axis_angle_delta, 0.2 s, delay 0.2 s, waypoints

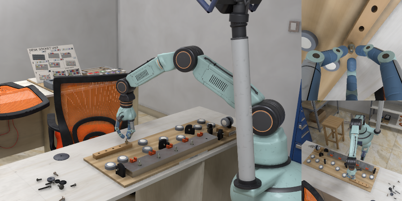R 581 171 77, 1 -1 -100, 100 0 1, 16, tips 0 -16 147, 14 8 147, -14 8 147. Base. Camera -651 1129 748, 71 -64 -30, -67 -75 2

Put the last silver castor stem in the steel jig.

position: 0.0 0.0 -1.8; rotation: -0.14 -0.99 0.03 0.2; gripper: 1.7; thumb: 0.0 0.0 0.0; index: 0.0 0.0 0.0; middle: 0.0 0.0 0.0
base: 0.1 0.0 0.0
